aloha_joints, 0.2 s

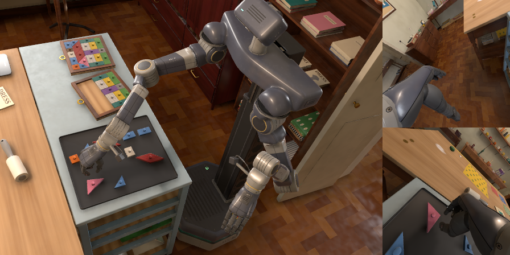R joints 1 75 -83 43 46 -58 52, 690 -1 70, -1 0 -100, 100 0 -1, 11, tips 15 29 124, 15 65 125, 7 44 74, -10 40 66, -21 39 60. L joints 107 38 -61 132 39 -104 16, 310 421 169, 0 0 -100, -87 -50 0, 96, tips 15 12 123, 21 -106 124, 4 -106 125, -13 -107 122, -28 -104 102. Torso joints 616. Base. Camera 848 786 1296, -39 -52 -75, -88 46 14
[1.861, 0.662, -1.059, 2.311, 0.688, -1.817, 0.286, 1.00, 0.015, 0.012, 0.123, 0.021, -0.106, 0.124, 0.004, -0.106, 0.125, -0.013, -0.107, 0.122, -0.028, -0.104, 0.102, 0.013, 1.309, -1.451, 0.759, 0.807, -1.021, 0.910, 0.11, 0.015, 0.029, 0.124, 0.015, 0.065, 0.125, 0.007, 0.044, 0.074, -0.010, 0.040, 0.066, -0.021, 0.039, 0.060, 0.616, 0.000, 0.000, 0.000]

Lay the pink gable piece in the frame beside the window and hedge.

[1.861, 0.662, -1.059, 2.312, 0.689, -1.818, 0.287, 1.00, 0.015, 0.012, 0.123, 0.021, -0.106, 0.124, 0.004, -0.106, 0.125, -0.013, -0.107, 0.122, -0.028, -0.104, 0.102, -0.082, 1.302, -1.441, 0.621, 0.812, -0.966, 0.892, 0.11, 0.015, 0.028, 0.124, 0.015, 0.065, 0.125, 0.007, 0.044, 0.074, -0.010, 0.040, 0.066, -0.021, 0.039, 0.060, 0.616, 0.000, 0.000, 0.000]
